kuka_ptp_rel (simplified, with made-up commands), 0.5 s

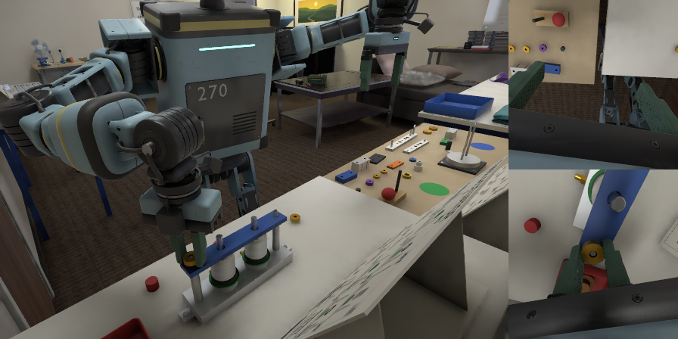R joints 84 44 -74 84 78 -93 84, 525 -295 124, 0 0 -100, 71 70 0, 24. L joints 125 60 -96 113 107 -99 54, 394 298 313, 0 0 -100, 0 -100 0, 110. Torso joints 504. Base. Camera 900 -379 462, -78 44 -45, 51 86 -4

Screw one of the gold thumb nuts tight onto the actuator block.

R: PTP_REL {A1 -1.69, A2 -0.30, A3 2.97, A4 0.35, A5 -1.62, A6 -1.54, A7 50.53}
R: GRIP(36.0)
L: PTP_REL {A1 0.21, A2 0.08, A3 0.14, A4 0.14, A5 0.08, A6 -0.12, A7 0.10}
